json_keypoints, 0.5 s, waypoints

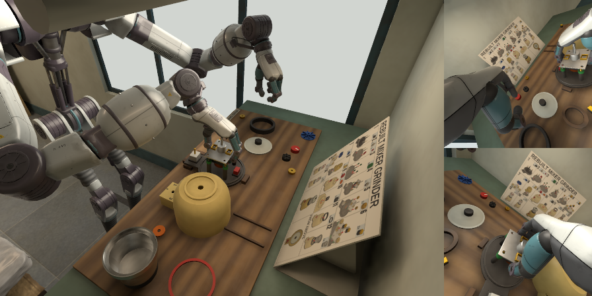R 693 42 102, -3 -3 -100, 100 6 -3, 61, tips 22 18 153, 34 102 154, 9 97 154. L 740 303 195, -1 0 -100, -87 50 1, 13, tips 24 -35 133, 26 -82 136, 9 -55 92. Base. Camera 1026 -508 629, -40 67 -62, 87 50 -2
{"right": {"points": [697.3, 45.2, 221.9, 653.1, 39.5, 103.4, 733.7, 44.3, 100.7], "thumb": [21.8, 18.4, 152.8], "index": [34.0, 102.1, 154.3], "middle": [9.0, 97.2, 154.2]}, "left": {"points": [741.2, 302.9, 314.6, 726.0, 311.7, 194.7, 755.0, 295.1, 194.5], "thumb": [23.9, -34.5, 133.3], "index": [25.6, -82.1, 135.6], "middle": [8.6, -54.6, 92.4]}, "base": [0.0, 0.0, 0.000]}

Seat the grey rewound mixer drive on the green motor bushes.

{"right": {"points": [697.4, 44.8, 234.2, 660.3, 39.5, 115.5, 726.5, 43.5, 113.2], "thumb": [22.7, 33.6, 150.9], "index": [32.5, 93.7, 153.6], "middle": [8.6, 90.2, 152.1]}, "left": {"points": [740.6, 302.6, 315.5, 725.5, 311.4, 195.7, 754.7, 294.7, 195.4], "thumb": [24.0, -34.2, 133.3], "index": [25.6, -82.7, 135.5], "middle": [8.6, -54.5, 91.7]}, "base": [0.1, -0.5, -0.001]}
